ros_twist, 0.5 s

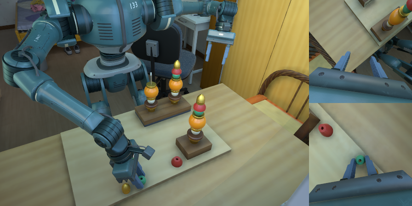R 603 -132 814, 18 29 -94, 86 -51 0, 28. L 306 357 969, 27 -32 -91, -77 -64 0, 60. Base. Camera 958 -255 1404, -71 34 -62, 44 90 0

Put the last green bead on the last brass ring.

right_twist: {linear: {x: -0.111, y: 0.054, z: 0.156}, angular: {x: 0.00, y: 0.00, z: -0.15}}
right_gripper: {position: 0.018}
left_twist: {linear: {x: 0.000, y: 0.000, z: 0.000}, angular: {x: 0.00, y: 0.00, z: 0.00}}
left_gripper: {position: 0.060}
cmd_vel: {linear: {x: 0.000, y: 0.000}, angular: {z: 0.000}}
